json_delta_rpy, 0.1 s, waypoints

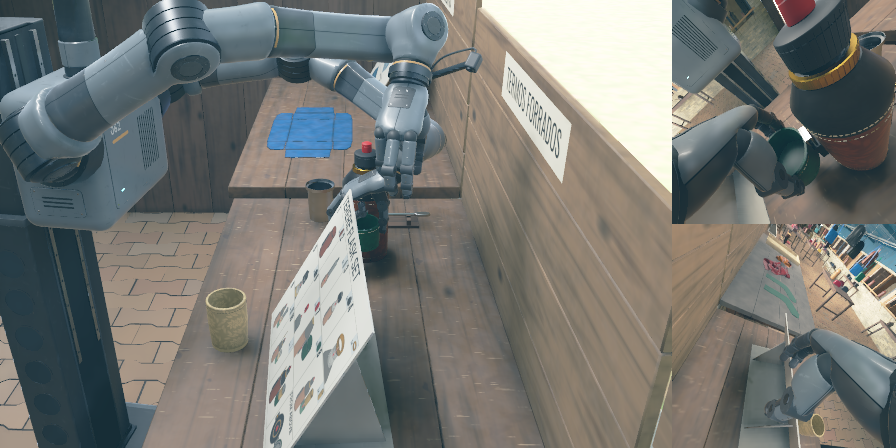R 639 -141 348, 4 2 -100, -22 -97 -3, 64, tips 16 7 123, 27 87 125, 6 87 125, -13 41 66. L 530 126 120, 0 1 -100, 100 1 0, 71, tips 17 -4 124, 28 -92 125, 6 -92 124, -14 -43 56. Base. Camera 696 -1082 750, -16 88 -46, 98 17 -1

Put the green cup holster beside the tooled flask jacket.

{"right": {"position": {"x": 0.1, "y": 1.3, "z": 0.0}, "rotation": {"roll": -0.3, "pitch": 0.4, "yaw": 0.3}, "grip": 0.66, "thumb": {"thumb_x": -0.9, "thumb_y": -0.5, "thumb_z": -0.4}, "index": {"index_x": -0.2, "index_y": 0.1, "index_z": 0.0}, "middle": {"middle_x": 0.0, "middle_y": -0.2, "middle_z": 0.0}, "ring": {"ring_x": -0.2, "ring_y": -0.5, "ring_z": -0.6}}, "left": {"position": {"x": 0.0, "y": 1.0, "z": -12.2}, "rotation": {"roll": -0.4, "pitch": 0.1, "yaw": 0.6}, "grip": 0.59, "thumb": {"thumb_x": 3.5, "thumb_y": -35.2, "thumb_z": -4.1}, "index": {"index_x": -1.0, "index_y": 18.8, "index_z": 0.0}, "middle": {"middle_x": 0.0, "middle_y": 16.4, "middle_z": -1.9}, "ring": {"ring_x": 0.1, "ring_y": 0.0, "ring_z": -0.1}}, "base": {"forward": -0.1, "left": 0.0, "turn_left": 0.1}}
